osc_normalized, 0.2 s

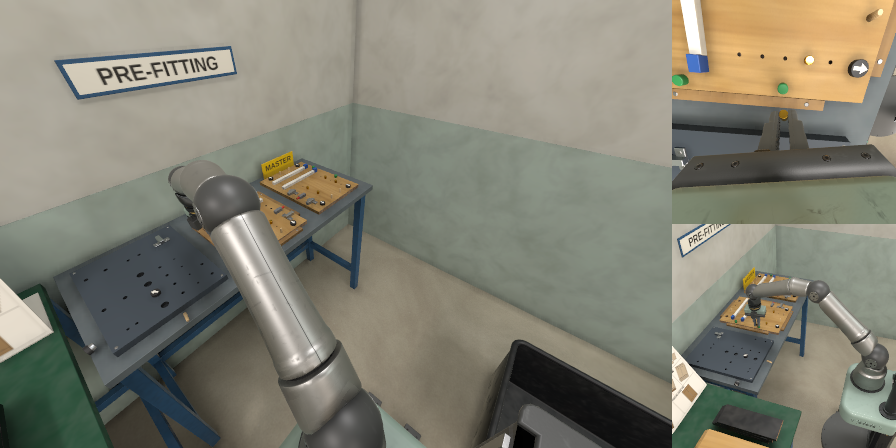R 681 -146 47, 2 -9 -100, -99 -17 0, 10. Base. Camera -14 83 610, 49 -60 -63, -78 -63 0

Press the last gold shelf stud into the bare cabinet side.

[0.091, -0.161, -0.016, -0.436, -0.075, -0.003, 0.99, 0.000, 0.000, 0.000]
